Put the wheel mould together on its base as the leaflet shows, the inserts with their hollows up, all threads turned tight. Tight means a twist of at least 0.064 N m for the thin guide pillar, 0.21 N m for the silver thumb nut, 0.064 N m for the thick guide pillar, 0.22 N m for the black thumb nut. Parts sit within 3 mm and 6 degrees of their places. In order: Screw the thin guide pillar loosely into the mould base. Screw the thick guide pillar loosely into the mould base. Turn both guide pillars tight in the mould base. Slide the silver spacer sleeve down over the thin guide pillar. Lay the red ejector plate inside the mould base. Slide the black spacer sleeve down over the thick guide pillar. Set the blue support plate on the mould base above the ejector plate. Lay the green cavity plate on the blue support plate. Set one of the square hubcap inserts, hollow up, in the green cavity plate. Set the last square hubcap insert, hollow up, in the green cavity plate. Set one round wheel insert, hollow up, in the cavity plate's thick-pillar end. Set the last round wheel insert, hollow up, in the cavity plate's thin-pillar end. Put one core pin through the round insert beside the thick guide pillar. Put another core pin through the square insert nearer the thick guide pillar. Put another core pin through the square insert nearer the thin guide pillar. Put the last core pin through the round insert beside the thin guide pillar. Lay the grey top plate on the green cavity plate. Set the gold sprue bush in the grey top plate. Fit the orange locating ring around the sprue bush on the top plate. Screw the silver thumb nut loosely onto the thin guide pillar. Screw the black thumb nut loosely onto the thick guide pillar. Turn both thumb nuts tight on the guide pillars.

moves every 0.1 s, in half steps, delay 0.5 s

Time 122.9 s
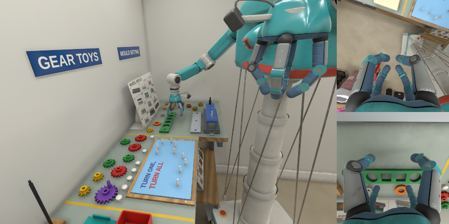C522 R497605501500600499418499443097t500444623i556500623m500555623r444500623e555531536 L545523321500600500423500564022t500518623i518500623m500483623r483500623e607463283

R501498502
hold
hold
hold
R502512501t500503500i496500500m500496500r504500500
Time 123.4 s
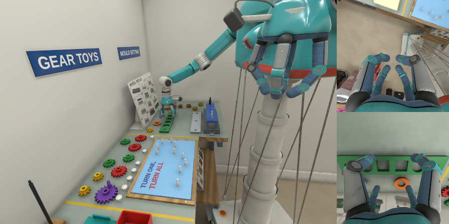C522 R489607501499600499418499443097t500444623i556500623m500555623r444500623e551530531 L545523321500600500423500564022t500518623i518500623m500483623r483500623e607463283

R501528502500502500500t500507500i490500500m500490500r510500500
R502536501t500502500i497500500m500497500r503500500
R502536501t500498500i502500500m500503500r497500500
R502532501502500501500r495500500
R502524501i503500500
R502512499
hold
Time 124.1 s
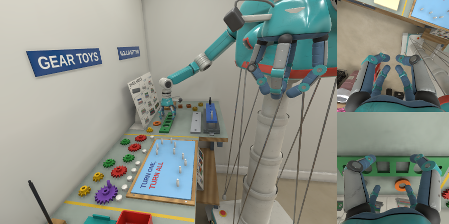C522 R489611502500600499418499443087t500449623i550500623m500550623r450500623e551532528 L545523321500600500423500564022t500518623i518500623m500483623r483500623e607464283

hold
hold
R500498500t500507500i496500500m500495500r505500500
R500498500500502500500
Ri496500500m500495500r505500500
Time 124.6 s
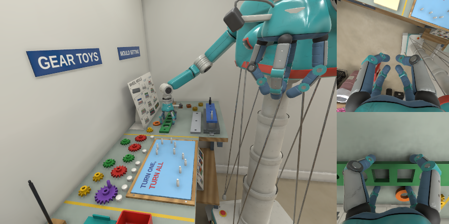C522 R489618502499600500417500444095t500446623i554500623m500554623r446500623e551533524 L545523321500600500423500564022t500518623i518500623m500483623r483500623e607464283

R500496500500500500500t500497500i495500500m500495500r505500500
Rm500495500r505500500
Ri501500500m500495500r501500500
Rt500505500i493500500m500493500r507500500
Rt500518498i475500496m500476496r524500496
Rt500529494i459500489m500462488r539500488
Rt500530493i456500485m500458484r542500485
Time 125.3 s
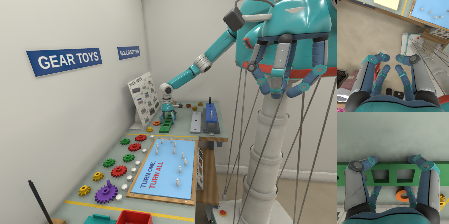C522 R489619502500600500417500444085t500449623i550500623m500548623r451500623e550533524 L545523321500600500423500564022t500518623i518500623m500483623r483500623e607464283

hold
R502492501i457500486
R502474501
R504450499
R521434498
R547426497
R573436494
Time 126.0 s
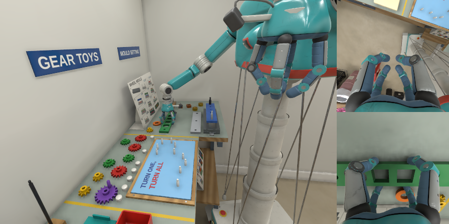C522 R489619502500600500417500444078t500453623i547500623m500544623r456500623e550533524 L545523321500600500423500564022t500518623i518500623m500483623r483500623e607464283

R592448491498498499500e554494565
R599456489e556494560
R599456489e553494553
R599456489e551494546
R599456489e551492540
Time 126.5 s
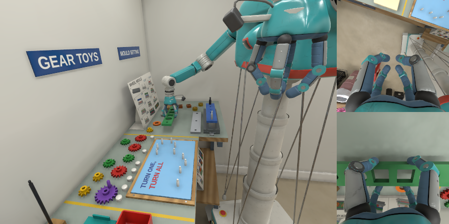C522 R498604501499600501417500444078t500453623i547500623m500544623r456500623e558531538 L545523321500600500423500564022t500518623i518500623m500483623r483500623e607464283

R599456489e550490535
R599456489
R599456489
R596458490
R588460490
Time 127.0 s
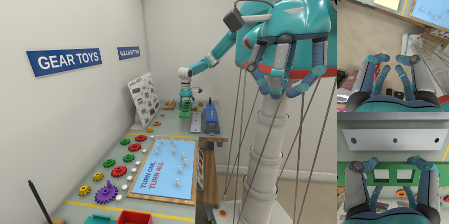C522 R522594499499600500418500443078t500453623i547500623m500544623r456500623e570530550 L545523321500600500423500564022t500518623i518500623m500483623r483500623e607464283

R577466491i457501486r540501486
R552484494i457501486r540501486
R526502497i457501486r540501486
R509508498i457501486r540501486
R502508499i457502486r540502486
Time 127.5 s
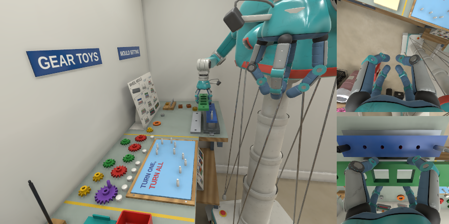C522 R550583496499600500418500443078t500453623i547500623m500544623r456500623e585527560 L545523321500600500423500564022t500518623i518500623m500483623r483500623e607464283

R500508500i457502486r540502486
R500506500i457502486r540502486
Ri457502486r540502486
Ri457502486r540502486
Ri457502486r540502486
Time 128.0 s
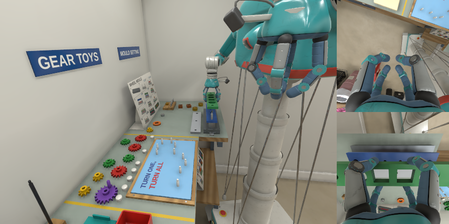C522 R557583496500600500418500443078t500453623i547500623m500544623r456500623e589527561 L545523321500600500423500564022t500518623i518500623m500483623r483500623e607463283

Ri457502486r540502486
Ri457502486r540502486
Ri457502486r540502486
Ri457502486r540502486
Ri457502486r540502486
R502496501i457502486r540502486
R500504500i457502486r540502486
R499510502502500501500i457502486m501459485r540502486
R500514500i457503486m501459485r540502486
R502516501i457503486m501459485r540503486
R502526501i457503486m501459485r540503486
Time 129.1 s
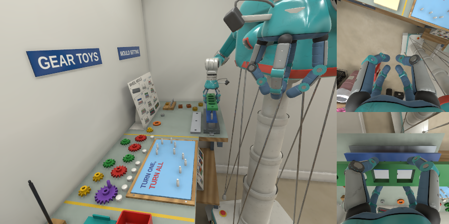C522 R557585496500600500418500443078t500453623i547500623m500544623r456500623e590527560 L545523321500600500423500564022t500518623i518500623m500483623r483500623e607463283

R502534501i457503486m501459485r540503486
R500536500i457503486m501459485r540503486
R501534498i457503486m501459485r540503486
R500526500i457503486m501459485r540503486
R502516501i457503486m501460485r540503485
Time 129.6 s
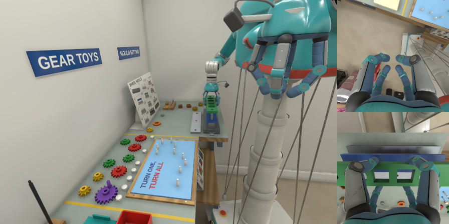C522 R557590496500600501418500443078t500453623i547500623m500544623r456500623e591529559 L545523321500600500423500564022t500518623i518500623m500483623r483500623e607463283

R502506501i457503486m501459485r540503486
Ri457503486m501459485r540503486
Ri457503486m501459485r540503486
Ri457503486m501459485r540503486
Ri457503486m501459485r540503486
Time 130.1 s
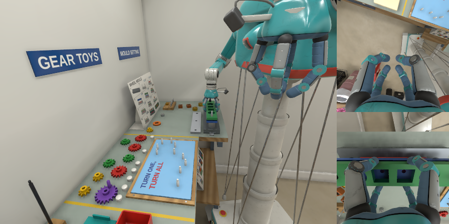C522 R557599496499600501418500443078t500453623i547500623m500544623r456500623e592532557 L545523321500600500423500564022t500518623i518500623m500483623r483500623e607463283

Ri457503486m501459485r540503486
Ri457503486m501459485r540503486
Ri457504486m501459485r540503486
R501498498t500522496i466502492m501468491r532502491
Rt500508500i488501499m500488499r511501499
R500496500500502500500t500499500i501500500m500501500r499500500
Rt500498500i502500500m500502500r498500500
R500496500500500500500t500497500i502500500m500503500r498500500
R502484501t500497500i503500500m500503500r497500500
R502470501t500493500i507500500m500510500r490500500
R500468500i507500500r490500500
R500472500t500498500i503500500m500506500r494500500
R502482501m500501500r499500500
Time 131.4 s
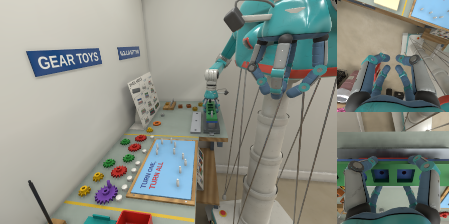C522 R557600496499600501417500444083t500450623i550500623m500546623r453500623e593532557 L545523321500600500423500564022t500518623i518500623m500483623r483500623e607463283

Ri499500500
Ri499500500
hold
R499498504500498500500t500504500i496500500m500496500r504500500
R493496519500490500500t500512500i488500500m500489500r512500500
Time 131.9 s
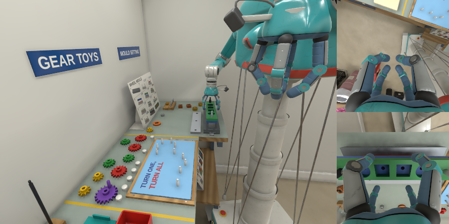C522 R557593496499600501417500444099t500444623i557500623m500556623r444500623e592530559 L545523321500600500423500564022t500518623i518500623m500483623r483500623e607463283

R485496539500482500500i488500500m500489500r512500500
R477494560500474500500t500508500i488500500m500488500r512500500
R472492575498468499500t500504500i488500500m500488500r512500500
R469490585498464499500t500503500i488500500m500488500r512500500
R469492587500462500500t500507500i488500500m500488500r512500500
R467494586500462500500t500511500i495500500m500495500r506500500
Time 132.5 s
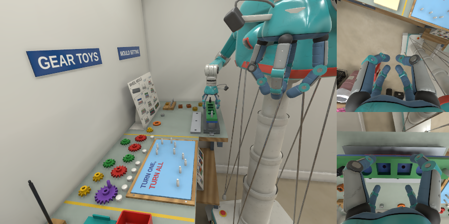C522 R556593498499600501420500439084t500452623i550500623m500549623r451500623e591526562 L545523321500600500423500564022t500518623i518500623m500483623r483500623e607463283

R467500584498462499500t500511500i495500500m500495500r505500500
R469506585500462500500t500507499i488500497m500488497r512500497
R469512587500462500500t500502500i498500500m500498500r502500500
R469518585500462500500t500506499i493500498m500492498r507500498
R469524585500462500500t500501500i504500501m500504501r496500501
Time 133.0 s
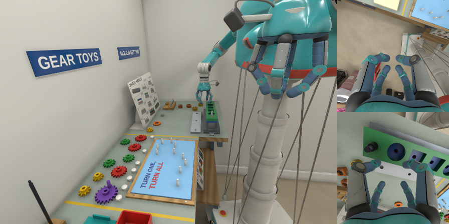C522 R548591520500600500443500418058t500461623i533500623m500532623r468500623e590507572 L545523321500600500423500564022t500518623i518500623m500483623r483500623e607463283

R470528583500462500500
R467530584499462502500
R470532581500462500500
R473530573500464500500
R479522558500472500500r499500500
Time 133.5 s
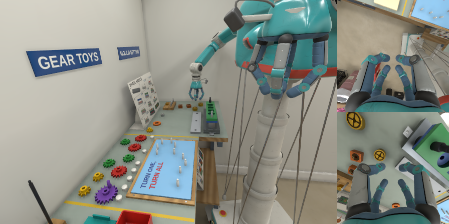C522 R539595543500600500475500403039t500472623i525500622m500524622r476500622e588498574 L545523321500600500423500564022t500518623i518500623m500483623r483500623e607463283

R486514540502482501500
R493506519502490501500
hold
R502496501
R502496501
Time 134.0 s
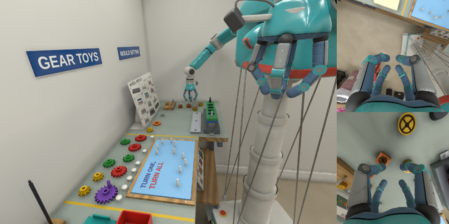C522 R531603563500600499506499400044t500471623i529500623m500529623r472500623e585502573 L545523321500600500423500564022t500518623i518500623m500483623r483500623e607463283

hold
hold
R500514500
R500530500
R500536500
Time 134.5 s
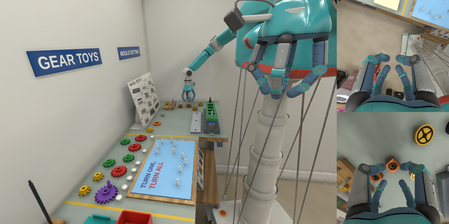C522 R529605568500600500515500401045t500471623i529500623m500529623r471500623e584504572 L545523321500600500423500564022t500518623i518500623m500483623r483500623e607463283

R500534500499500502500
R500530500
R502524501
R500512500
hold
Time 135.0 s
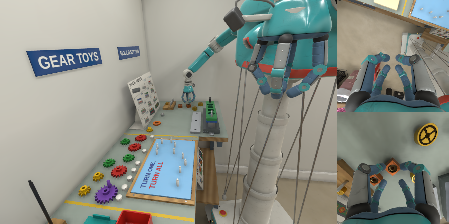C522 R529611568500600500514500401045t500471623i529500623m500529623r471500623e583508570 L545523321500600500423500564022t500518623i518500623m500483623r483500623e607463283

hold
R502498501
hold
hold
R500498500500502500500t500503500i496500500m500496500r504500500
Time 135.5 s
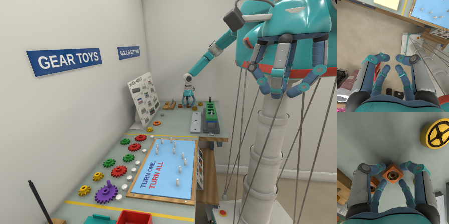C522 R529616568499600500514500401045t500471623i529500623m500529623r471500623e582513568 L545523321500600500423500564022t500518623i518500623m500483623r483500623e607463283

Rt500504500m500495500r505500500
Ri495500500m500495500r505500500
Rt500504500i495500500m500495500r505500500
Rt500504500i495500500m500495500r505500500
Rt500504501i495500500m500495500r505500500
Rt500504501i501500500m500499500r505500500
Rt500505498i491500496m500491496r508500496
Rt500515492i476500488m500476487r522500488
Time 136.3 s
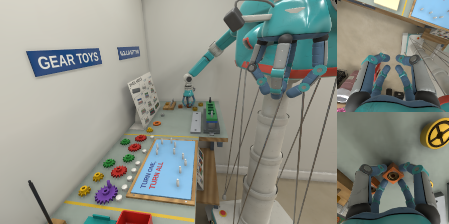C522 R529616568499600500514500401037t500474623i526500623m500525623r475500623e582513568 L545523321500600500423500564022t500518623i518500623m500483623r483500623e607463283

Rt500519489i470500483m500471483r527500483
Rt500518490i472500484
R502492501
R502472501500498500500r526500485
R501448498
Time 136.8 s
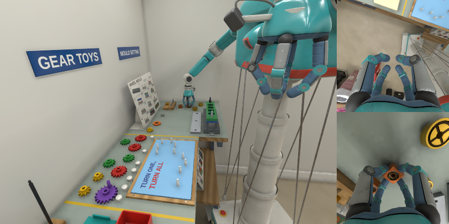C522 R529616568499600500514500401030t500478623i523500623m500522623r479500623e582513568 L545523321500600500423500564022t500518623i518500623m500483623r483500623e607463283

R503426490500500500500
R511414476500504500500t500518490i471500483m500471483r527500484
R522434446500508500500t500521487i468500479m500468479r530500480
R531462415498512499500t500523485i465500476m500465476r533500477
R533478399498512499500t500524485i464500475m500464474r535500475
